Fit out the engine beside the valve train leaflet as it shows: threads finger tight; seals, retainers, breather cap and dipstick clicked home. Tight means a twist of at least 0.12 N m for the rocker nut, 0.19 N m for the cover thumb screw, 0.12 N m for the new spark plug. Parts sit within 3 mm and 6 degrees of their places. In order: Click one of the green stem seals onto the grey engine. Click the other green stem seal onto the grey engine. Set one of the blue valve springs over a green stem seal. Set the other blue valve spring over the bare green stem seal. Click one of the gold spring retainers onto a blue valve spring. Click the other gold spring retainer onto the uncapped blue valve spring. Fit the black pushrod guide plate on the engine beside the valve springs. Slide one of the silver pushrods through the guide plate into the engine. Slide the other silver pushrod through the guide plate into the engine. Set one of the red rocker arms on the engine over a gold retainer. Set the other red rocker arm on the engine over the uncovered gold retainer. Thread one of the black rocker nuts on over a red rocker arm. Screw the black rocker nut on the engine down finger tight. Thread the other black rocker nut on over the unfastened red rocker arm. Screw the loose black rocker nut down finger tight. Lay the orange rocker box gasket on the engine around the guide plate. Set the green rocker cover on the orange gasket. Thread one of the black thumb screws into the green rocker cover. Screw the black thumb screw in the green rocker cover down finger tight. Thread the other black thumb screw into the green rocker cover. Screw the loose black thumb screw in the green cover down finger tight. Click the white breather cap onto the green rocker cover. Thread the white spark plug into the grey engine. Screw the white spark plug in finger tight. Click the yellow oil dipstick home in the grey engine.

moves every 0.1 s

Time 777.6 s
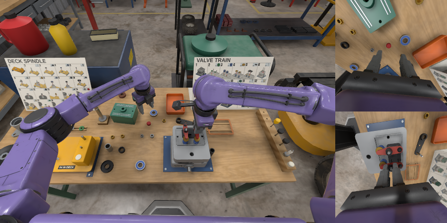C553 R530626322500600500495500600013e608562293 L474647364500600500574500567050e416589304

R500501500500555500500
R500501500500568500500e496483499
R500501500500574500500
R500501500500576500500
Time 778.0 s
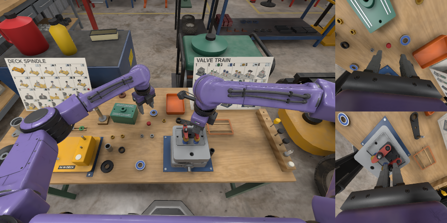C553 R530626322500600500555500583013e607557292 L474647364500600500574500567050e416589304

R500501500500577500500e494479498
R500501500500577500500
R500501500500578500500e493478497
R500501500500578499500
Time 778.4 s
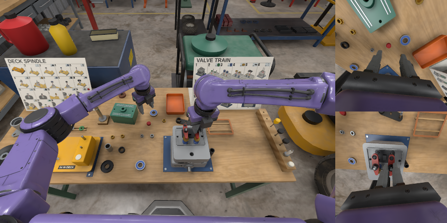C553 R530626323500600500599500515013e605550291 L474647364500600500574500567050e416589304

R500501500500578499500e490479498
R499501500500577499500
R499501500500577500500
R499501500500577500500e486475496
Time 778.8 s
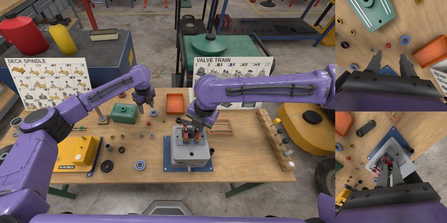C553 R530626323500600500577500436013e602542290 L474647364500600500574500567050e415589304

R499500500500578500500
R499500500500578500500e484474494
R499500500500578500500
R499500500500577500500
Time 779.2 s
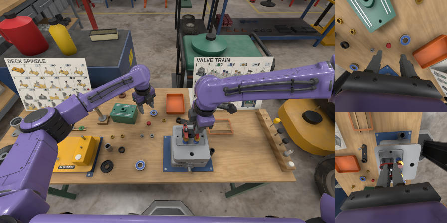C553 R530626322500600500504500400013e597534288 L474647364500600500574500567050e415589304

R499500500500577500500e477472492
R499500500500577500500
R499500500500578500500
R499500500500578500500e470473489
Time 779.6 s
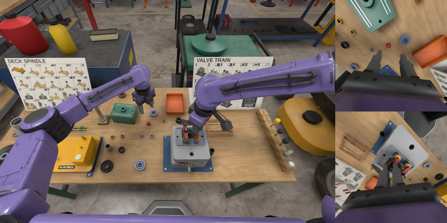C553 R530626322500600500429500430013e589525286 L474647364500600500574500567050e415589304

R499500500500574500500
R499500500500554500500
R499500500500532500500
hold
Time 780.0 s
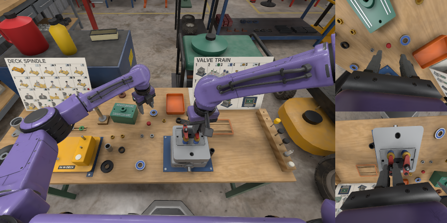C553 R530626322500600500401501487013e582518282 L474647364500600500574500567050e416589304

hold
hold
hold
R499500500500501500511
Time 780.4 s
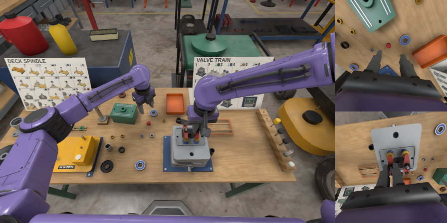C553 R530626322501600500400501491013e581518282 L474647364500600500574500567050e416589304

hold
hold
R500500500
R501498500
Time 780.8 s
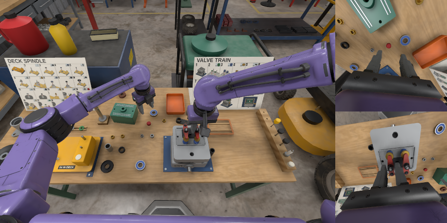C553 R530626322501600500400501492024e581518282 L474647364500600500574500567050e416589303

R501490500
R503481501
R510478505
R520480511
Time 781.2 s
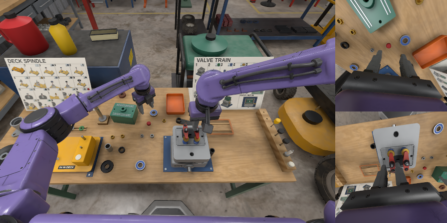C553 R531621323501600500400501492024e583516280 L474647364500600500574500567050e416589304

R535491519500501500500e527507495
R547503527
R557515532500502500500
R561523534500502500500
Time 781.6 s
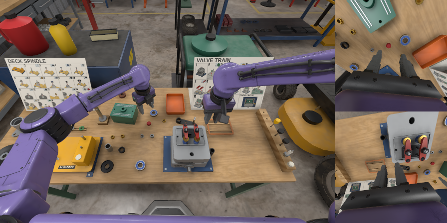C553 R545622331500600500400500493024e591520279 L474647364500600500574500567050e416589303

R561529534500503500500e528527509
R560533534e525530511
R559538533500502499500e523533513
R558541532500502499500
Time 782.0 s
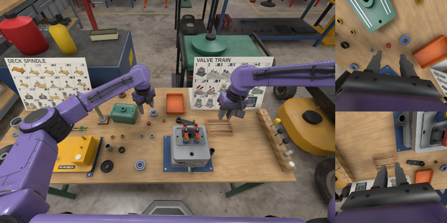C553 R564632342500600500400500495024e599528282 L474647364500600500574500567050e416589304

R557544531
R555547530501502500500
R552550528
R547553525501502500500
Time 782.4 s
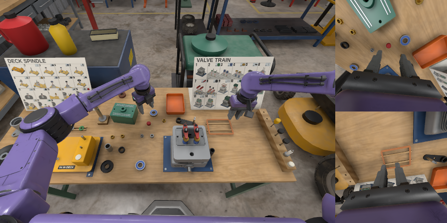C553 R581646351499600499400499497024e604540287 L474647364500600500574500567050e416589303

R537551520e504540517
R525546514501501499500e501535515
R514535508
R506524504
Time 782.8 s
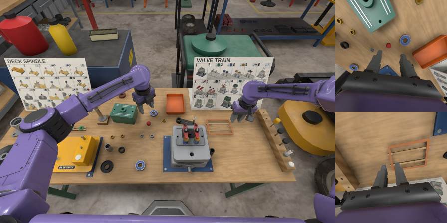C553 R589660356500600499400500498024e605552292 L474647364500600500574500567050e415589303

R501514502
R500508501
hold
hold
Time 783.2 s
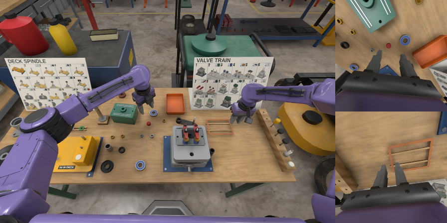C553 R589663356500600500400500498024e604554294 L474647364500600500574500567050e416589303

hold
hold
R499506500
R499513500
R499521500
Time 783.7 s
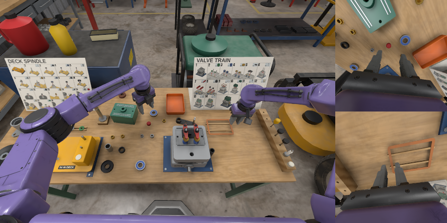C553 R589665356500600500400500498024e604555294 L474647364500600500574500567050e416589304

R499526499
R500526499
R500523499
R500517500
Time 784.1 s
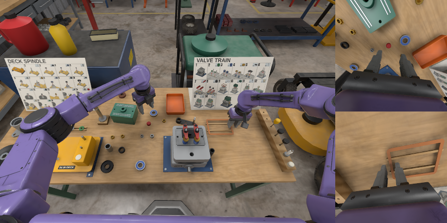C553 R589673356500600500400500498024e602560296 L474647364500600500574500567050e416589303

R500511500
R500507500
hold
hold
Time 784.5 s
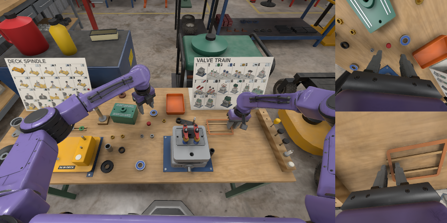C553 R589676356500600500400500498024e601562297 L474647364500600500574500567050e416589303

R499500500500500500476
hold
hold
hold
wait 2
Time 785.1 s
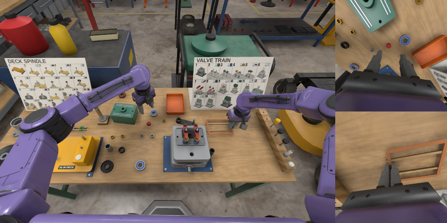C553 R589676356500600500400500498007e601562297 L474647364500600500574500567050e416589303

R500490499
R500478499e507487493
R498460498
R495446496
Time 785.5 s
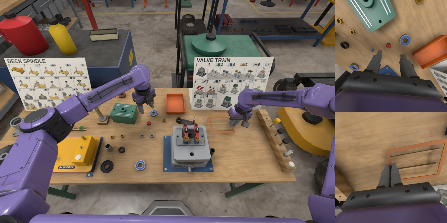C553 R588668356500600500400500498007e603558295 L474647364500600500574500567050e416589303

R490437493
R485433490
R479432486e505457476
R475434483
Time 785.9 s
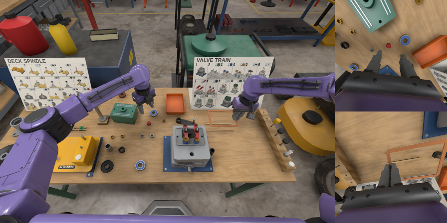C553 R584648353500600501400500498007e605544289 L474647364500600500574500567050e416589303

R470436479
R467439476
R463443473
R459447471e492466476
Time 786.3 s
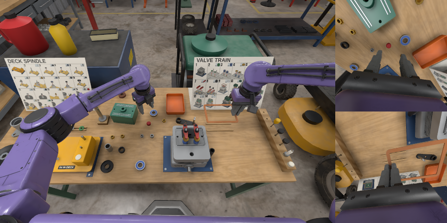C553 R573629346500600501400500498007e604532281 L474647364500600500574500567050e416589304

R454454468e490469478
R450461465
R446474462
R443487460
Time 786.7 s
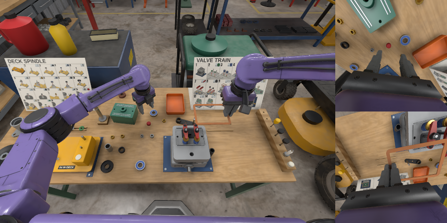C553 R558617335501600501400501498007e600522275 L474647364500600500574500567050e416589304

R444502461e474483500
R448516464e473490507
R460528472e476498515
R473537481
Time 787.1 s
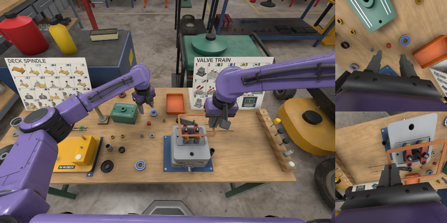C553 R543622324501600500400501499007e592517276 L474647364500600500574500567050e416589304

R486541490
R493541495
R497533498
R499524499
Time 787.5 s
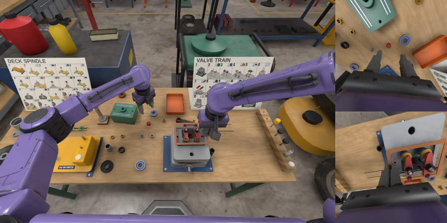C553 R540634322501600500400501498007e586520282 L474647364500600500574500567050e416589303

R500514499
R500508499
hold
hold
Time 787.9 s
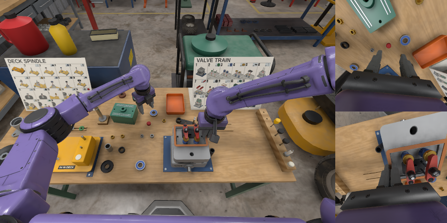C553 R540637322500600500400500498007e585521284 L474647364500600500574500567050e416589304

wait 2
R500500500
R500501501
R500502501
R500503501
R500504500500500498500
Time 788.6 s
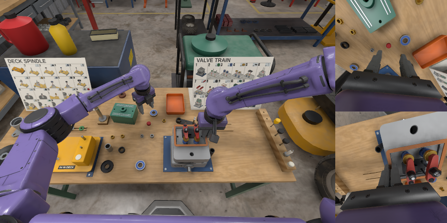C553 R540637323500600500400500498007e584522285 L474647364500600500574500567050e416589304

R500503500500500496500
hold
R500501500
hold
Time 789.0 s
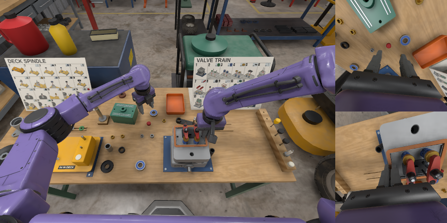C553 R540638323504600500400504498007e582521286 L474647364500600500574500567050e416589304

hold
R501501500500500500510
hold
hold
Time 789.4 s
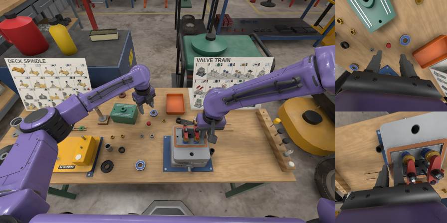C553 R541638323504600500400504498017e581521286 L474647364500600500574500567050e416589304

R500500500
R500498500e503501499 L498499501500499500500
R500490499e506497495 L493498505500492500500
R500480499e509493489 L484496512500482500500
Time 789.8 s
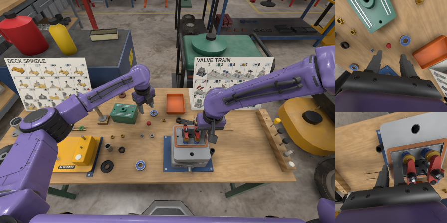C553 R541638323504600500400504498017e582521285 L473647364500600500573500568050e416589303

R500468499e512488482 L470493522500467500500
R500459500500499500500e514487478 L458491530500456500500
R502457500500493500500e518489477 L451491534500451500500
R505460500500486500523e522494479 L453495533500454500500
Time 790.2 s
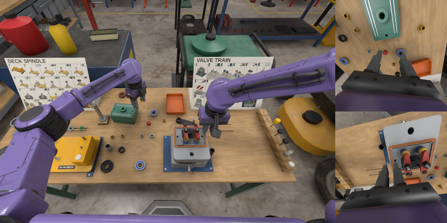C553 R541627323504600500400504497017e586517279 L463645372500600500541500591050e414586304

R514473501500474500500 L464504525500463500500
R524488502499463500500 L476512517500474501500
R535505503499451500500e548526493 L487517509500485501500
R542517503499442500500e554537494 L494516504
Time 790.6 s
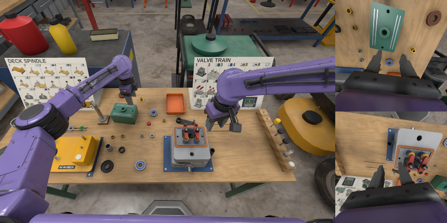C553 R547620323503600501407503463040e597520275 L453647379500600499508501600050e416585304

R545524502499437501500e556544492 L499512502
R545527502499435500500e552546490
R543527501500435500500e546546487 L500503500
R541527502500435500500e540545485
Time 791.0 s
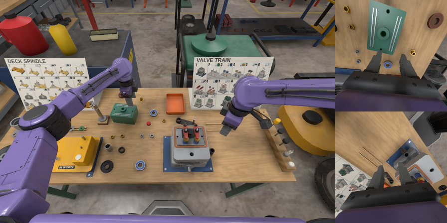C553 R560628324501600502452502412040e614534272 L452650379500600499505501600050e416586304

R540527502500435500500e535544483
R541527502499434499500e530543483
R544528502499434499500
R546530501499434499500
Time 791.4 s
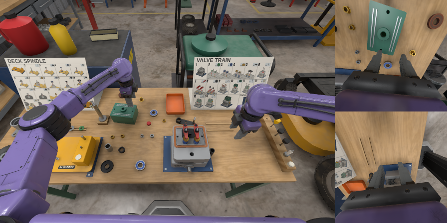C553 R573636325500600501521501402040e625548267 L452650379500600500506500600050e416586304

R546530501500436499500
R543528501500440499500
R533521501500450499500
R522513501500463499500
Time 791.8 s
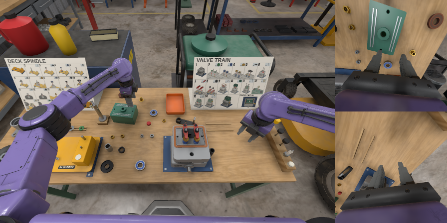C553 R587645325500600500576500435040e630557261 L452650379500600500506500600050e416586304

R511507500500477499500
hold
hold
R501500500500499500500
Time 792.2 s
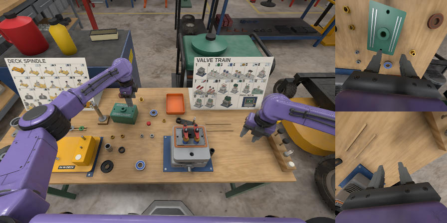C553 R590647325500600500587500451040e631559260 L452650379500600500506500600050e416586304

hold
hold
L493497496500501500500
L484493491500503500500
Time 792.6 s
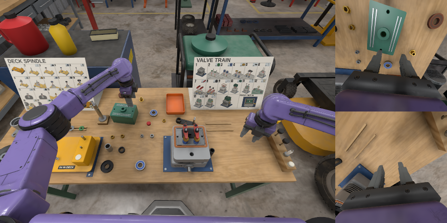C553 R590647325500600500587500451040e630559260 L452650379500600500506500600050e416586304

L472489485500504500500
L465487481500505500500e462498483
L468493482500505500500
L476501486500504500500
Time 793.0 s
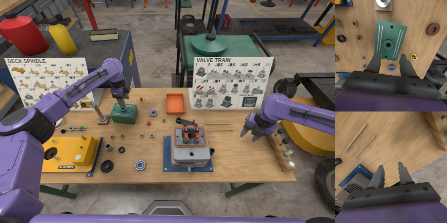C553 R590647326500600500587500451040e631559260 L443647374500600500511500599050e405585300

L487508492
L494511497
L498509499
L499507500
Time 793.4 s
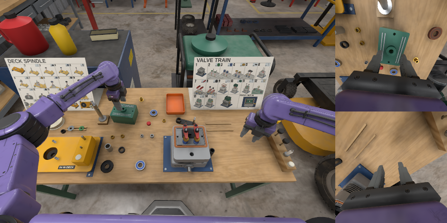C553 R590647325500600500587500451040e630559260 L440649372500600500513500599050e402586298

hold
hold
hold
hold
L500507500
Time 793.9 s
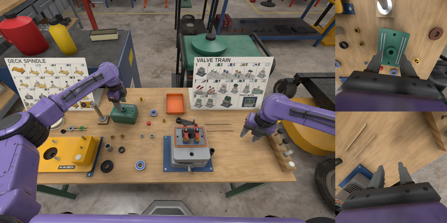C553 R590647326500600500587500451040e631559260 L440650372500600500513500599050e403587298

L499515499
L499521499
L499523499
L500518500
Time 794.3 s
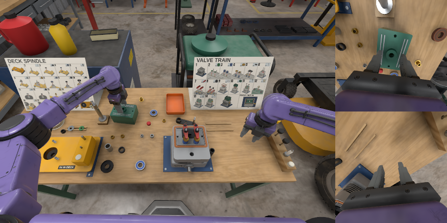C553 R590647326500600500587500451040e631559260 L440656372500600500512500599050e403589298

L500513500
hold
hold
hold
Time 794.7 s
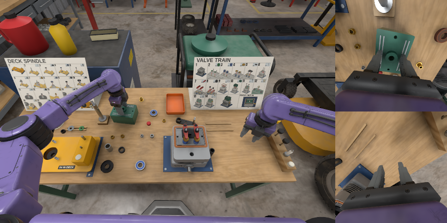C553 R590647326500600500587500451040e631559260 L440659372500600500513500599050e404590298

L500500500500500500460
L500500500500500500460
L500500500500500500460
hold
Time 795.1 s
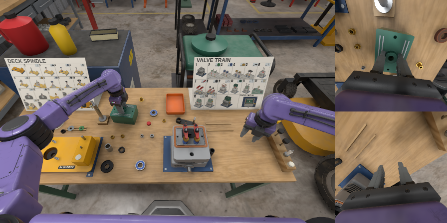C553 R590647326500600500587500451040e631559260 L440659372500600500513500599033e404590298

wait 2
L500489500e497498498
L502477499e495495498
L507458496
L516445491500499499500
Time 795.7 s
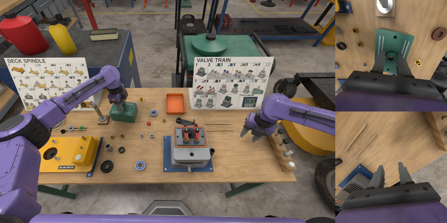C553 R590647325500600500587500451040e631559260 L441652371500600500512500599033e403588297

L526437484
L534437479500498500500e495473502
L542441474e500476504
L547447471500498500500
